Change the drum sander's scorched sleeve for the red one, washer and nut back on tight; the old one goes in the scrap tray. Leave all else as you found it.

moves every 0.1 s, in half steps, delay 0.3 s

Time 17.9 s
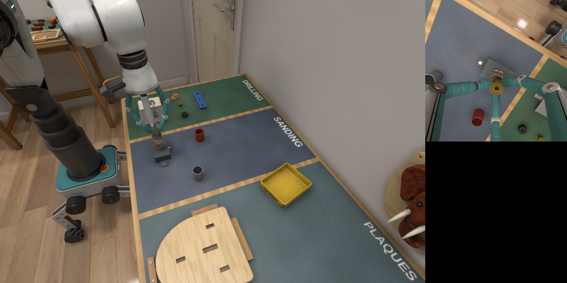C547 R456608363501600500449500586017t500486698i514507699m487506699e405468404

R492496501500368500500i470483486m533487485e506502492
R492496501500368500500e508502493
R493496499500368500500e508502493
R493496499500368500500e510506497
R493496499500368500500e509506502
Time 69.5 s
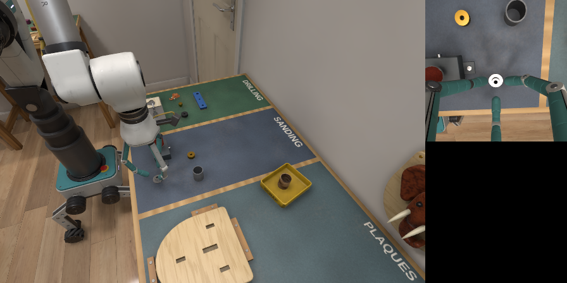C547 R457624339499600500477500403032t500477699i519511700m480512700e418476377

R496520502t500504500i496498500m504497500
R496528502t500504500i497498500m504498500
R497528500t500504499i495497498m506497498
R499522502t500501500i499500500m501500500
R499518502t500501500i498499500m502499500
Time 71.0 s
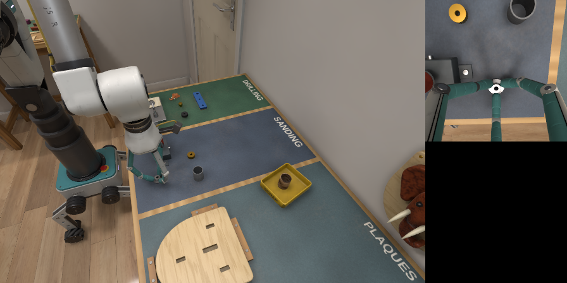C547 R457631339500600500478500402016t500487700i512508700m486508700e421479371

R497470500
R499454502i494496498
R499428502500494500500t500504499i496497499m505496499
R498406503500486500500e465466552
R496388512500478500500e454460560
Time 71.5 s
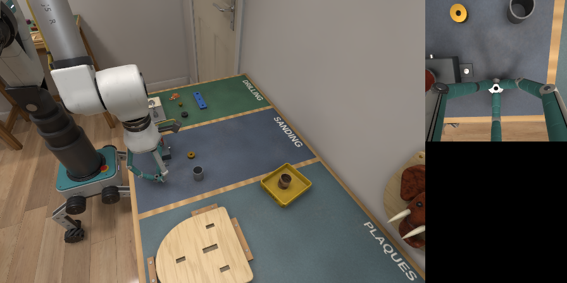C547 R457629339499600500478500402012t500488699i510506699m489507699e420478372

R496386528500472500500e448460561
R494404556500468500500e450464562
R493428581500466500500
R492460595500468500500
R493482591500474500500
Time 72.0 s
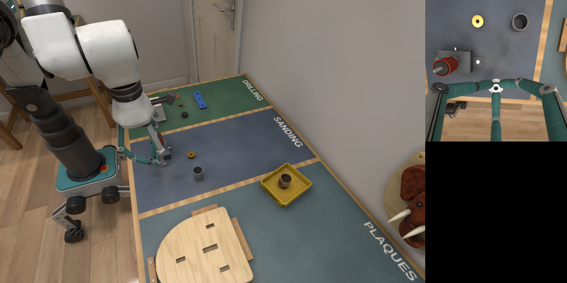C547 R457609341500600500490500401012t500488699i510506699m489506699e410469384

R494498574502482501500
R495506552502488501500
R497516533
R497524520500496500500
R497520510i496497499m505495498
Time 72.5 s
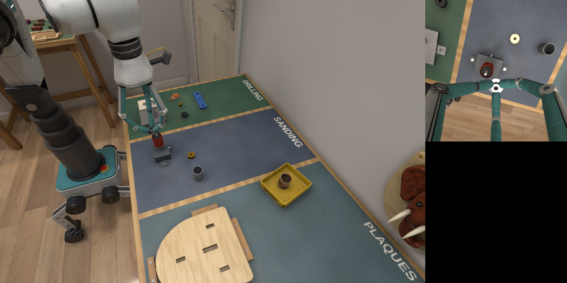C547 R456600359500600500512500401012t500488699i510506699m489506699e400464397

hold
R497500500501500498500
R497496500
hold
hold
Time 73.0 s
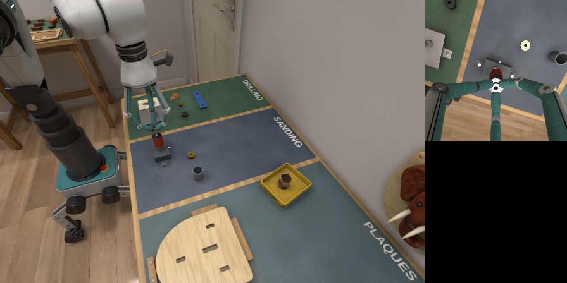C547 R456604364499600500515500401012t500488699i510506700m488506699e401464397

hold
R497502500
R496506499
R494510501
R497512500
R499514502e520512497
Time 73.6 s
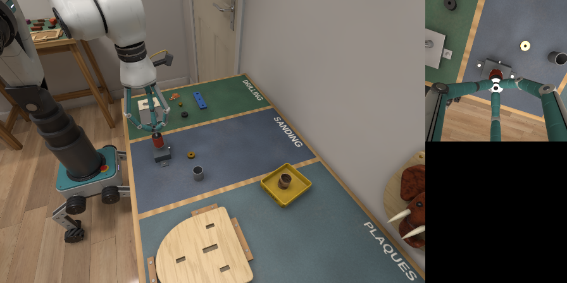C547 R456604364500600500515500401012t500488699i510506700m488506699e401464396

R499518502e521512496
R496520502e522512492
R496520502t500503499i498498499m504497498e519510485
R497512500500498500500t500501500i499499500m501499500e515508487
Rt500499500i501500500m499500500e510506490
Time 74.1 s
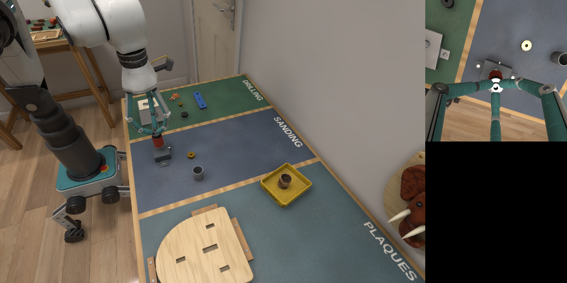C547 R456608363500600500515501401012t500488699i510506700m488506699e403466395

Rt500499500i501501500m499501500
Rt500498499i502502500m498501500
Ri503502500m497502500
Rt500495500i508505501m494504501
Ri509505501m494505501
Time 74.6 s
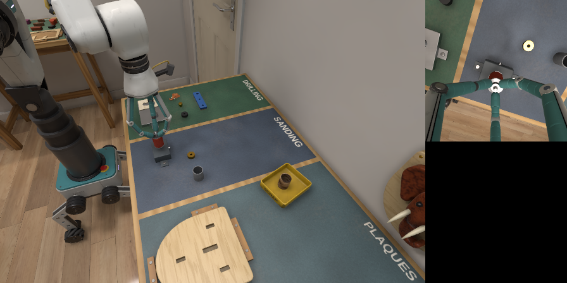C547 R456610363500600500516500401014t500486699i511506699m487506699e405466394

Rt500496501i505503500m497503500
Ri501500500m500501500
R496490502i499499500
R496484502
R497480500i499500500
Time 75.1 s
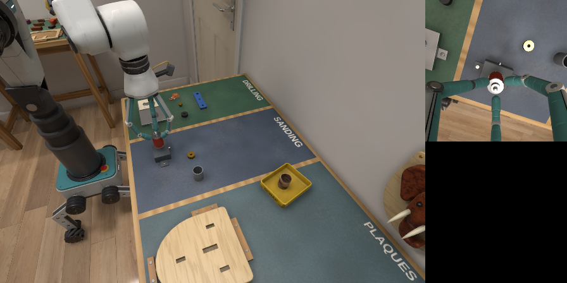C547 R456611363500600501516501401029t500480699i519511700m481511700e405467393

R499476502
R502466501
R507456501t500497500i502501500m498501500
R524456498t500494500i505503500m495503500
R542466495
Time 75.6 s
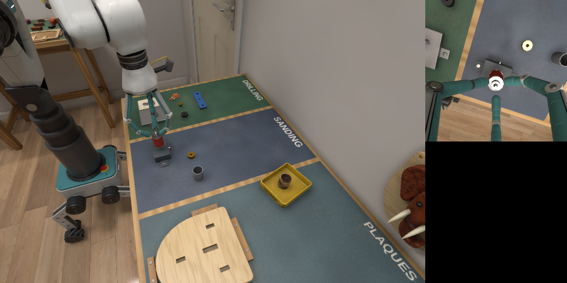C547 R456607363500600501516501401028t500480699i518510700m482510700e403466395

R566486490
R581506490t500499500
R588534487
R583560488e587564479
R560584491
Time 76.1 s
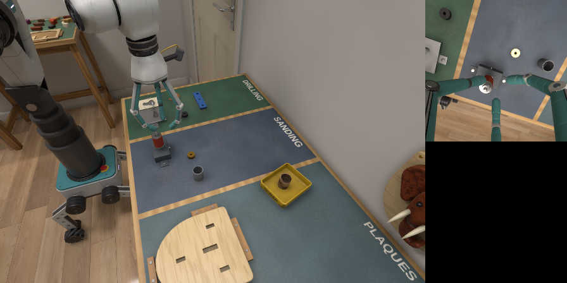C547 R465601362500600500516500401040t500474699i523513700m477513700e404466398

R534596496498502499500
R513584500
R502564501
R499534502
hold
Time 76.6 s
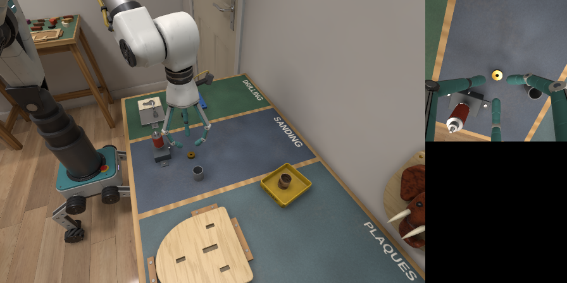C547 R480617360498600500516500401040t500474700i523513700m477513700e421479394

hold
hold
hold
hold
R496508502t500502499i498498499m503498499
R496518502t500506499i492495498m508495498
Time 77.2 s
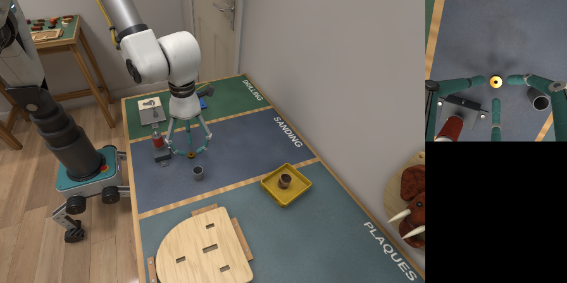C547 R480624360499600500515500401040t500474700i523513700m477513700e425483391

R496528502t500501500i498499500m502499500
R499528502t500504499i495497499m505497499
R497524500t500500501i500500501m500500501
R497516500t500503501i497499501m503498501
R499508502t500502501i498499501m502499501
Rt500505500i496498500m504498500
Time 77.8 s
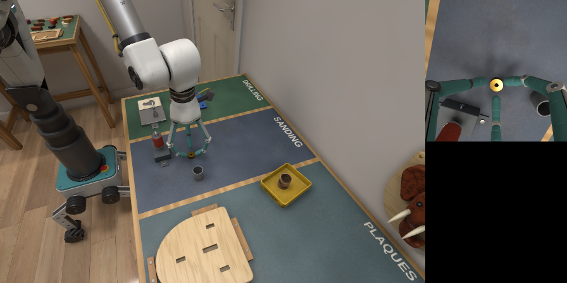C547 R480628360499600500515500401030t500477699i518510699m482510699e427485389

Rt500505500i496497500m505497500
Rt500505500i496497500
Rt500502499i497498499m503498499
R497496500t500506498i492496497m508496497
R497492500t500507497i490495496m509495496
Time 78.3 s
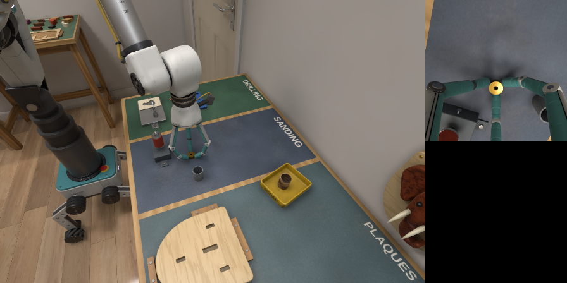C547 R480631360499600500515500401021t500482700i515508700m486508700e428486388

R497484500
R496470502i491495497
R496454502
R498430503501502498500e476476524
R496408502500504500500e467468533
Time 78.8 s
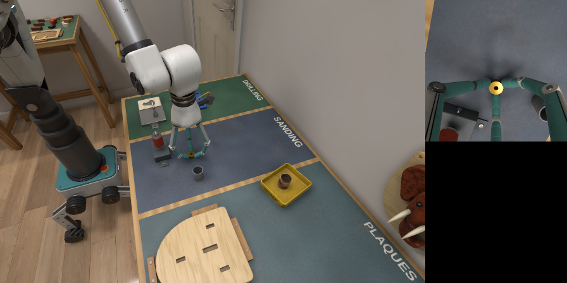C547 R480630360499600500515500401019t500484699i514508700m487508699e428486388

R488390503500506500500e456460537
R472388504500508500500e447454535
R443404509500508500500
R418428515500508500500
R407458516499508502500
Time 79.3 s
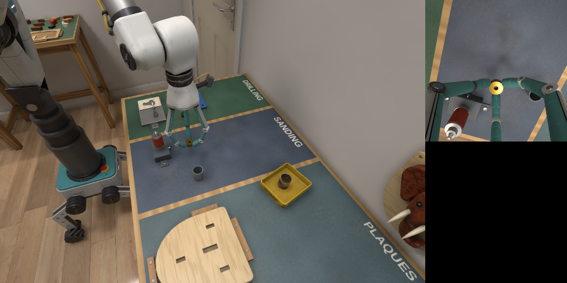C547 R480614360500600500514500401019t500484699i514508700m487508699e420478394

R411480514500508503500
R430498512
R448508508
R467518507500502500500
R479524504t500505499i492494497m509496497
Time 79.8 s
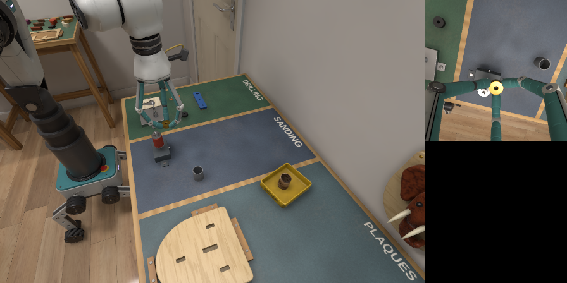C547 R463600363500600500507500400019t500484699i514508700m487508699e404467401

R489518501
hold
hold
hold
R496502502
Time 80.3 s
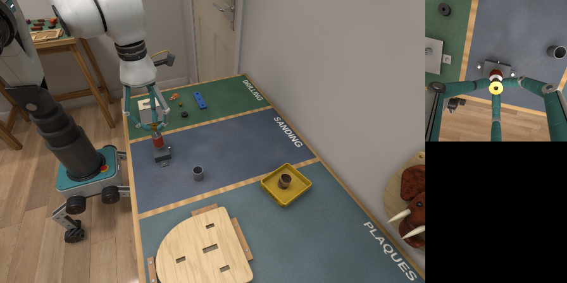C547 R456604364500600500505500400019t500483699i514508700m487508699e402465399

R496506502
R496508502
R497508500
R497510500
R497510500
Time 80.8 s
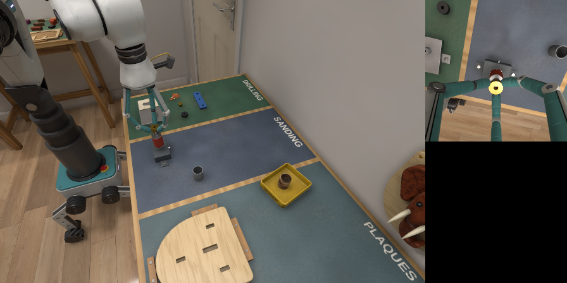C547 R456605364500600500505500400019t500483699i514508700m487508699e402465398

hold
hold
hold
R499500504500512500500t500510497i486493494m512493495
R499500504500528500500t500511496i484492493m514491494e513514523
R499500504500564500500t500511496
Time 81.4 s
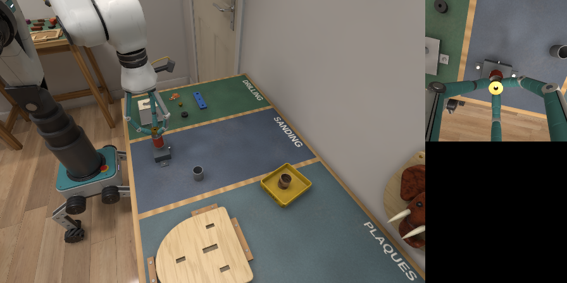C547 R456607363500600500505500400019t500483699i514508699m487508699e403466397

R499500502500598500500i485491494m515490494
R498498503500622500500i485490494
R499498502500630500500
R500498503498632499500
R500498503498632499500
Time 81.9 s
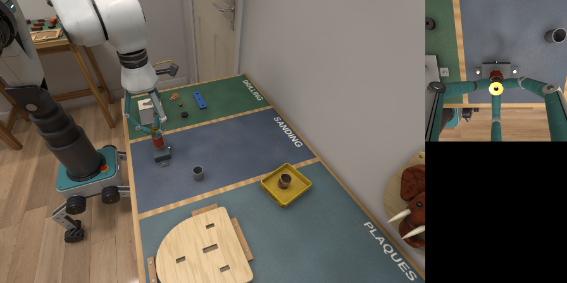C547 R456607364499600500472500404018t500485698i513509699m487508699e405468404

R499498502498632499500
R499498502500632500500
R499498502500632500500e517534533
R499498502500632500500e510514510
R499498502498632499500e508508503
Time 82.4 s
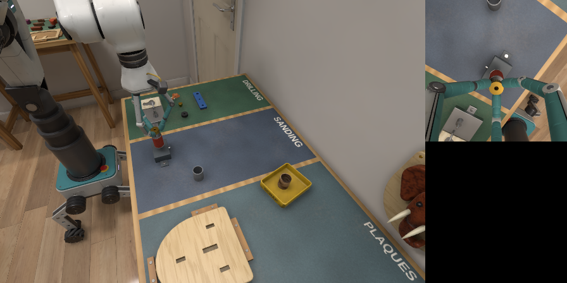C547 R456607364500600500403500474018t500484698i513508699m487508699e409478422

R499500502498632499500e506504499
R499498502500632500500e505500494
R499498502500632500500e507506498
R499498502500632500500e505502496
R499498502500632500500e505500494
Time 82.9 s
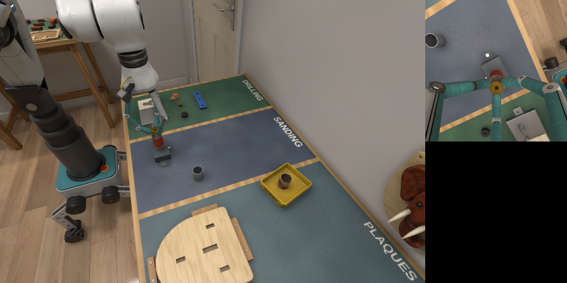C547 R456607364500600500428500570018t500484698i514508699m488508699e411483427

R497498500500632500500e507504498
R497498500500632500500i483493494m512491495e507504498
R496498502500630500500e505502496
R496498502500630500500e508506499
R496498502500632500500e508504496
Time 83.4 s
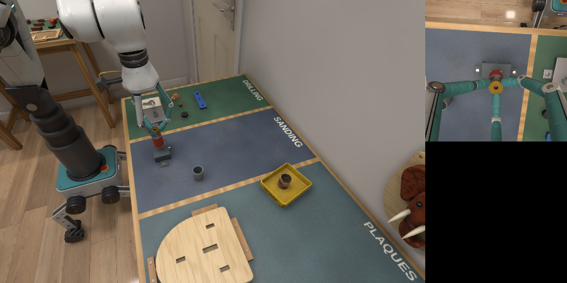C547 R456607364500600500523500597018t500484699i514507699m488507699e411483426

R498498503500632500500i485491494m515492494e506500492
R498498503500632500500e507504498
R498498503500632500500e506504495
R498498503500632500500e511516509
R498498503500622500500t500508498i489493496m511493496e514526518
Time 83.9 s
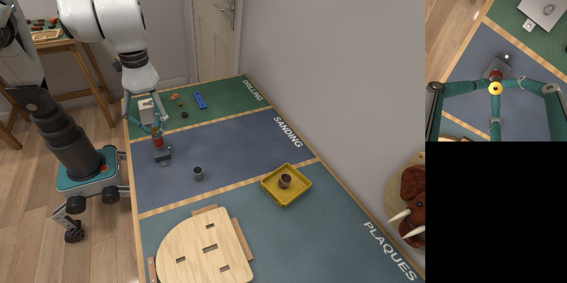C547 R456607364499600500595501531018t500484699i513508699m487507699e411483427

R498498503500578500500t500503499i496498499m504498499
R498498503500520500500t500499500i501500500m499500500
R498498503500454500500t500498500i501501500e502486478
R497498500500406500500t500498500i502501500m499500500
R497498500500380500500t500497500i502501500e492458445
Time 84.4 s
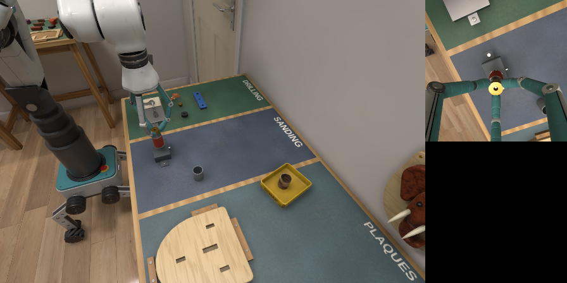C547 R456608364499600500582501443019t500484699i513508699m486508699e412486429

R497498500501372498500t500499500i502501500m500501499
R499498502501370498500m500501499e487452432
R497498500498370499500i501500500m499501500
R497496500498368499500i502500500m498501500e486456421
R499496502500368500500t500499500i502501500m498501500
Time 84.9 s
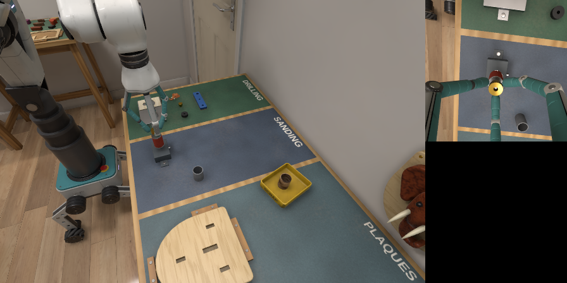C547 R456608364499600500600501503025t500480699i516510699m484509699e410479422

R499496502500370500500t500498500m498501500e493472431
R499498502500370500500t500498501e499488462
R498498503500370500500e503498482
R498496503500370500500m500501501e507504498
R497496500500370500500i501500500e508506503
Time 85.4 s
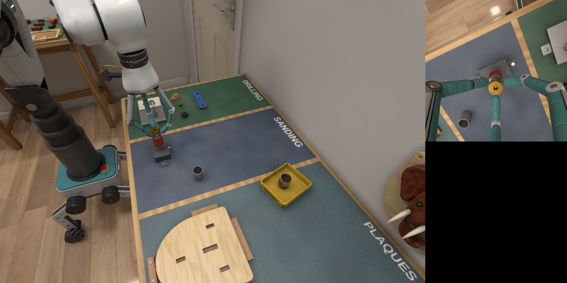C547 R456608364500600500549500587029t500480699i518511699m482510699e405469406

R497498500500370500500e509506502
R497498500500370500500e507504498
R497498500500370500500e506504495
R497496500500370500500e506502495
R497498500501370498500e506502495
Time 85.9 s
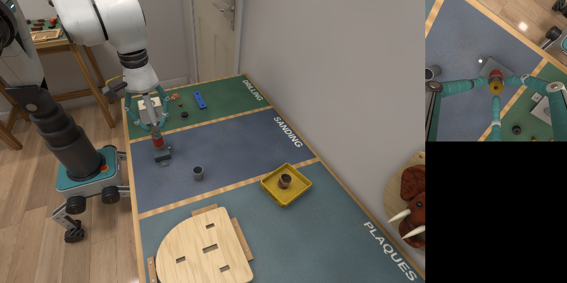C547 R456608364500600500451500587031t500478700i519511699m481511700e405469405

R497498500501370498500e508502493
R497498500500370500500e508502493
R499496502498368499500e505502494
R498498503498368499500e505502494
R496498502500370500500e506504495
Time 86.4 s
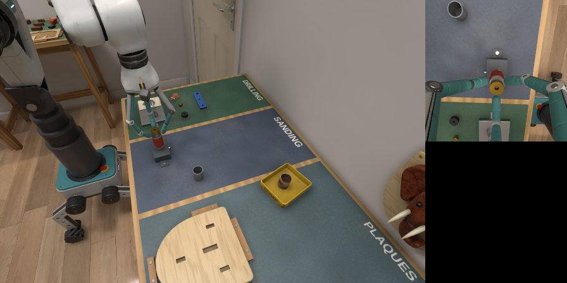C547 R456608364500600501400500504031t500478700i519511699m481511700e405469404

R497498500500370500500e508504493
R497496500500370500500e505500486
R497496500500368500500t500503500i498499501m503498500e499490459
R496496502500370500500t500505500i496498501m505497500
R499498502500376500500t500505500i496498500
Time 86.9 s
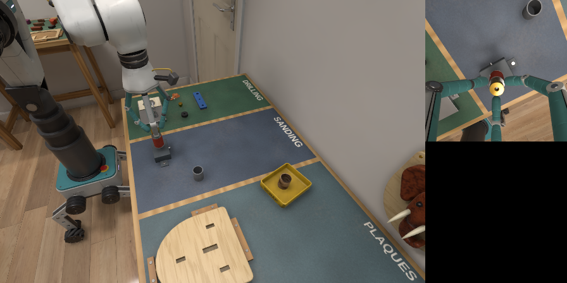C547 R456608364500600500444500417031t500478700i519511699m481511700e405468404

R499498502500416500500t500505500i495497500m505497500
R499498502500458500500t500505500i495497500m501499500
Rt500501500i495497500
Rt500505498i495496497m508496497
Rt500510496i490493495m515493494
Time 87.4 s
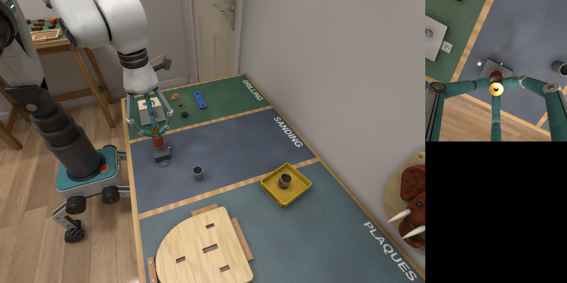C547 R456608364500600500534500406022t500483700i515509700m485509700e403465392

R497498500500508500500t500512496i487492494m517492494e511506506
R499496502500546500500t500517494i480487491m523488491e516512532
R499496502500590500500t500518493i479487490m523487490
R499496502500620500500e524530580
R499496502500630500500t500518493i476489490m522483489
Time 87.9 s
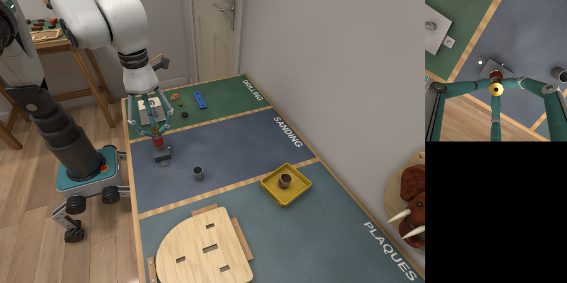C547 R456608364500600500538500408019t500485699i513508699m486508700e402465391

R497496500498632499500t500516494i477491491m520481490
R497496500498632499500i476492491
R496496502498632499500
R496496502498632499500
R496496502500632500500m519481490
